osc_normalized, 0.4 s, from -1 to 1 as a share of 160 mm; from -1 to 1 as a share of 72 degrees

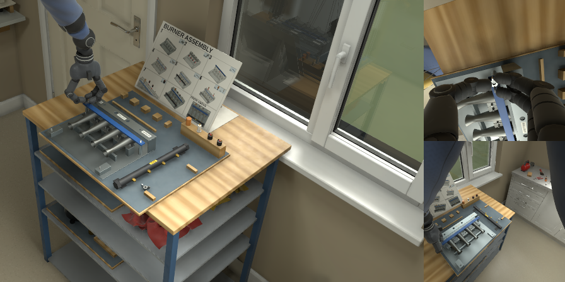R 565 -706 982, 0 0 -100, 41 -91 0, 5, tips 0 -16 158, 15 9 159, -15 14 160. Base. Camera -1074 -880 2131, 77 -15 -62, -10 -99 12

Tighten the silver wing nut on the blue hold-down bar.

[-0.003, -0.005, 0.001, -0.002, -0.002, -0.506, 1.00, 0.000, 0.097, -0.061, 0.000, -0.073, -0.044, 0.000, -0.080, -0.050, 0.000, 0.000, 0.000]
